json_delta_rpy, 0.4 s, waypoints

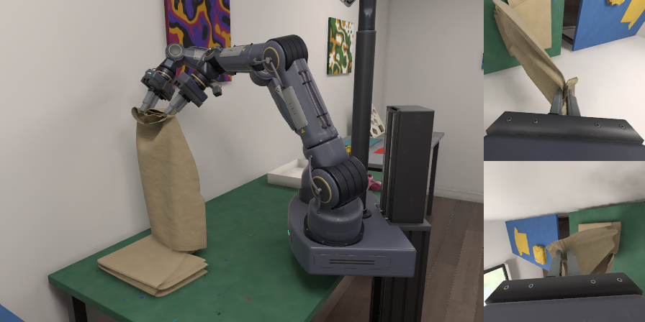R 649 -99 1285, 37 50 -78, -36 -70 -62, 9. L 550 -48 1283, 67 26 -70, 36 70 61, 7. Base. Camera 210 1107 1416, 10 -97 -24, -100 -10 -2

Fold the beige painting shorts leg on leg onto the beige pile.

{"right": {"position": {"x": -23.4, "y": -17.3, "z": 0.0}, "rotation": {"roll": -3.6, "pitch": 2.1, "yaw": -1.4}, "grip": 0.05}, "left": {"position": {"x": -23.4, "y": -17.3, "z": 0.0}, "rotation": {"roll": -3.2, "pitch": 2.2, "yaw": -1.6}}, "base": {"forward": -0.7, "left": -0.6, "turn_left": 0.0}}
